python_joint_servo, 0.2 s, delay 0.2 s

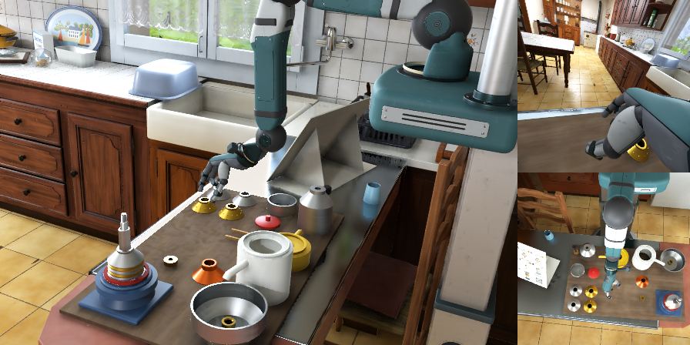R joints 2 76 108 -50 42, 563 19 135, 26 39 -88, 83 -56 0, 35, tips 15 12 124, 15 81 125, 6 43 74. Torso joints 980. Camera -49 1162 750, 35 -85 -39, -91 -40 6
arm.servo_j([0.029, 1.329, 1.892, -0.867, 0.731])
arm.gripper.move(0.035)
arm.move_thumb(0.015, 0.012, 0.124)
arm.move_index(0.015, 0.081, 0.125)
arm.move_middle(0.006, 0.043, 0.074)
torso.move(0.980)

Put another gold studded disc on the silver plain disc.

arm.servo_j([0.216, 1.458, 1.772, -0.877, 0.725])
arm.gripper.move(0.036)
arm.move_thumb(0.015, 0.011, 0.124)
arm.move_index(0.015, 0.082, 0.125)
arm.move_middle(0.006, 0.044, 0.074)
